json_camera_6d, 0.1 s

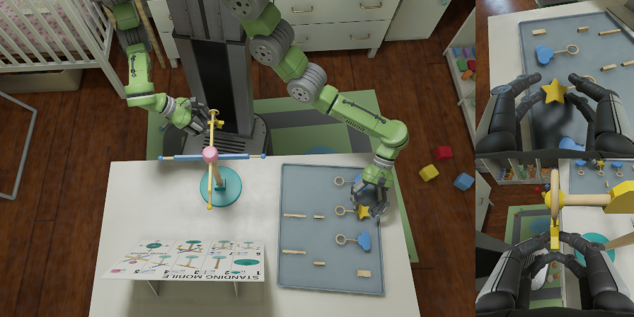R -92 -109 1165, 72 28 63, 1 91 -41, 6, tips 19 -11 146, 18 11 146, -18 5 144, -18 -5 144. L 415 161 1163, -23 92 32, -93 -30 19, 41, tips 19 29 147, 18 -29 147, -18 -29 146, -18 29 147. Base. Camera 1201, -7 -40 -91
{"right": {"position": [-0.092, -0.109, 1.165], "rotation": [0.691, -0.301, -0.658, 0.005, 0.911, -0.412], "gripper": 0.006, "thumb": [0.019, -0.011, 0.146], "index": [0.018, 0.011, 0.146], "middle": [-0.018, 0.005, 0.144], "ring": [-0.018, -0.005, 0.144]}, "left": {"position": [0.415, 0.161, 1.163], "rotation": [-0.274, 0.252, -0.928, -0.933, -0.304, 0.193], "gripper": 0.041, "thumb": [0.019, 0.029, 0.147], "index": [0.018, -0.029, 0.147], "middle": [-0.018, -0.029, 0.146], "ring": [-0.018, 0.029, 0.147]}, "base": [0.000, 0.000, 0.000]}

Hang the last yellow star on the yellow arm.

{"right": {"position": [-0.093, -0.095, 1.160], "rotation": [0.691, -0.302, -0.657, 0.004, 0.910, -0.414], "gripper": 0.000, "thumb": [0.019, 0.005, 0.138], "index": [0.017, -0.014, 0.133], "middle": [-0.018, -0.012, 0.134], "ring": [-0.018, 0.012, 0.135]}, "left": {"position": [0.413, 0.169, 1.170], "rotation": [-0.276, 0.252, -0.928, -0.933, -0.302, 0.195], "gripper": 0.041, "thumb": [0.019, 0.029, 0.147], "index": [0.018, -0.029, 0.147], "middle": [-0.018, -0.029, 0.146], "ring": [-0.018, 0.029, 0.147]}, "base": [0.000, 0.000, 0.000]}
